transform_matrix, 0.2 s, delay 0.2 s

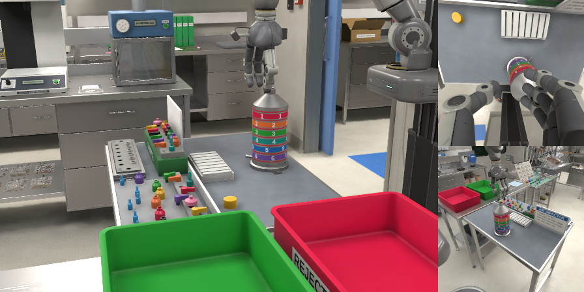R 584 123 286, 0 -7 -100, 7 -100 7, 42, tips 0 -34 176, 30 32 178, 0 32 178, -30 32 178. Base. Camera 962 1497 539, -17 -94 -30, -98 18 -1
matrix: 0.997 0.073 -0.002 0.584 0.072 -0.995 -0.067 0.123 -0.007 0.067 -0.998 0.286; gripper: 0.042; thumb: 0.000 -0.034 0.176; index: 0.030 0.032 0.178; middle: 0.000 0.032 0.178; ring: -0.030 0.032 0.178
base: 0.000 0.000 0.000

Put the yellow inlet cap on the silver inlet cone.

matrix: 0.999 0.045 0.000 0.631 0.045 -0.997 -0.066 0.193 -0.003 0.065 -0.998 0.236; gripper: 0.049; thumb: 0.000 -0.037 0.176; index: 0.030 0.034 0.178; middle: 0.000 0.036 0.178; ring: -0.030 0.035 0.178
